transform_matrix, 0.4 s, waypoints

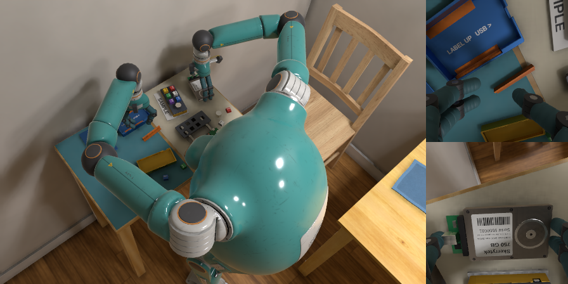R 381 -355 40, 1 0 -100, -85 52 -1, 122, tips 0 -70 146, 12 69 146, -12 69 146. L 450 -74 70, -10 2 -99, -78 -62 6, 37, tips 0 27 145, 12 -27 147, -12 -27 146. Base. Camera -101 486 1249, 22 -46 -86, -85 -52 7
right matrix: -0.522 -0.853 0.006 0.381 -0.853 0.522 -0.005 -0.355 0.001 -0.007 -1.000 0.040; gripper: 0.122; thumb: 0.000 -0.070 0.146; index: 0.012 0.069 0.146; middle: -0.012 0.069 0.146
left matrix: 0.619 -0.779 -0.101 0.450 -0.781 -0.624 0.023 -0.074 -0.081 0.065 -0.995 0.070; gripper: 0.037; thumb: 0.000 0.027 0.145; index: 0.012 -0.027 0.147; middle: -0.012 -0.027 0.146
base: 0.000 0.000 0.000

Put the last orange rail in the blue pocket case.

right matrix: -0.522 -0.853 0.005 0.381 -0.853 0.522 -0.005 -0.355 0.001 -0.007 -1.000 0.041; gripper: 0.107; thumb: 0.000 -0.059 0.149; index: 0.012 0.061 0.148; middle: -0.012 0.061 0.148
left matrix: 0.969 -0.234 -0.073 0.441 -0.234 -0.972 0.015 -0.078 -0.075 0.002 -0.997 0.071; gripper: 0.035; thumb: 0.000 0.027 0.146; index: 0.012 -0.025 0.146; middle: -0.012 -0.025 0.146
